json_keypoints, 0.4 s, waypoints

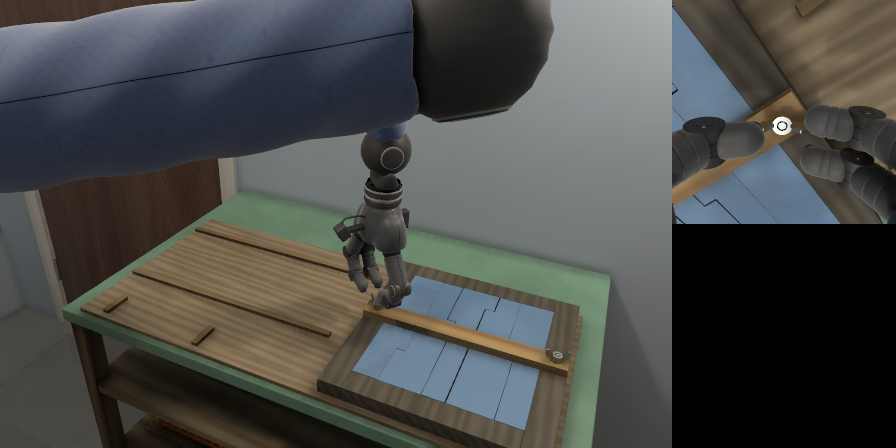R 760 -320 79, -1 1 -100, 31 95 1, 25, tips 0 -25 158, 15 22 160, -15 22 160. Base. Camera 133 -842 648, 63 62 -47, 71 -70 1
{"arm": {"points": [760.7, -321.3, 198.9, 753.0, -341.5, 78.8, 767.0, -299.1, 79.0], "thumb": [0.0, -24.6, 158.1], "index": [15.2, 22.5, 160.1], "middle": [-15.2, 22.5, 160.1]}, "base": [0.0, 0.0, 0.000]}

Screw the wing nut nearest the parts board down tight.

{"arm": {"points": [762.0, -321.7, 203.2, 771.0, -341.0, 83.0, 751.7, -301.1, 83.3], "thumb": [0.0, -24.5, 158.2], "index": [15.2, 22.8, 160.1], "middle": [-15.2, 23.3, 160.1]}}
